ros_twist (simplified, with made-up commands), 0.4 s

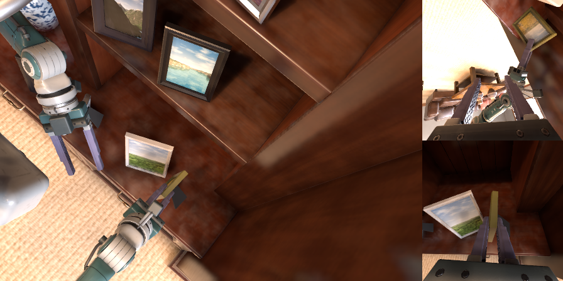R 394 33 203, 47 58 -66, 66 -73 -16, 14. L 220 82 325, 19 -70 -69, 98 8 18, 50. Camera 352 -85 1048, 19 28 -94, 98 -9 17

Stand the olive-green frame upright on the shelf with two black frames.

right_twist: {linear: {x: -0.048, y: 0.007, z: 0.182}, angular: {x: -0.16, y: -0.13, z: 0.82}}
right_gripper: {position: 0.000}
left_twist: {linear: {x: 0.000, y: 0.000, z: 0.000}, angular: {x: 0.00, y: 0.00, z: 0.00}}
left_gripper: {position: 0.050}
